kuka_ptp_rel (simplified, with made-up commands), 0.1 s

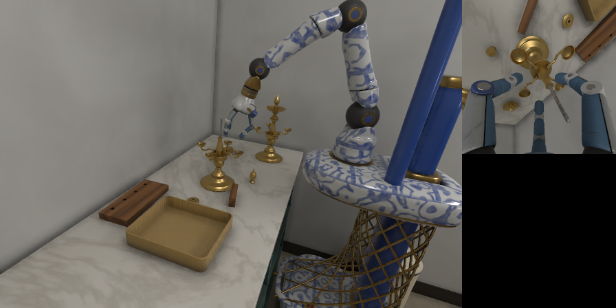R joints -18 15 -2 115 -3 32 7, 513 122 248, 30 5 -95, 93 20 31, 61, tips 0 -38 147, 33 19 147, -33 19 147. Torso joints 575. Base. Camera 203 1038 555, 30 -87 -39, -93 -35 7

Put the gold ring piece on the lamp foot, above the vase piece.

PTP_REL {A1 -0.13, A2 0.57, A3 1.45, A4 1.44, A5 0.26, A6 -2.70, A7 -2.16}
GRIP(62.3)
